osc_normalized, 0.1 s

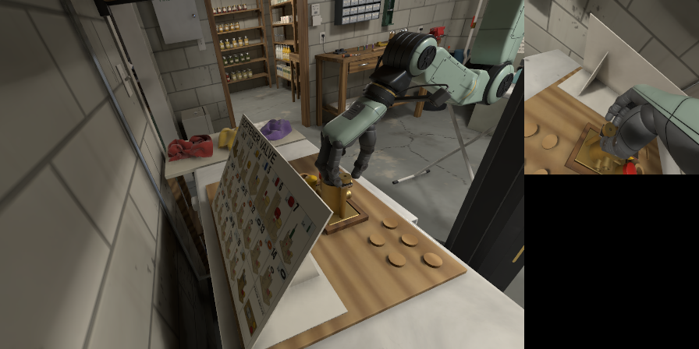R 442 286 159, 3 1 -100, 88 47 3, 33, tips 19 30 149, 31 82 150, 8 82 150, -13 48 79. Base. Camera 499 752 476, 24 -80 -55, -97 -20 -13

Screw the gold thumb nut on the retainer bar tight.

[0.012, 0.006, 0.004, -0.005, 0.015, 0.014, 0.43, 0.000, 0.000, 0.000, 0.000, 0.000, 0.000, 0.000, 0.000, 0.000, 0.000, 0.000, 0.000, 0.000, 0.000, 0.000]
